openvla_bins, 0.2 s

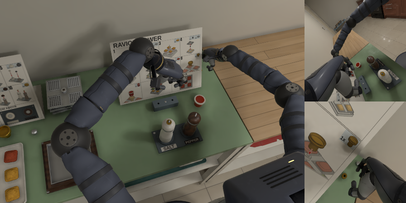R 280 -190 1282, -7 52 85, -32 -82 47, 18, tips 17 24 106, 17 70 107, 6 43 74, -10 40 66, -22 39 60. L 60 -48 880, -7 52 85, -97 15 -18, 18, tips 17 -24 106, 17 -70 107, 6 -44 74, -10 -40 66, -22 -39 60. Base. Camera 1015, 7 -52 -85

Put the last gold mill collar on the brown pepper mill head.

120 134 135 128 128 128 47 128 128 128 128 128 128 128 128 128 128 128 128 128 128 128 128 128 128 128 128 128 48 128 128 128 128 128 128 128 128 128 128 128 128 128 128 128 128 128 128
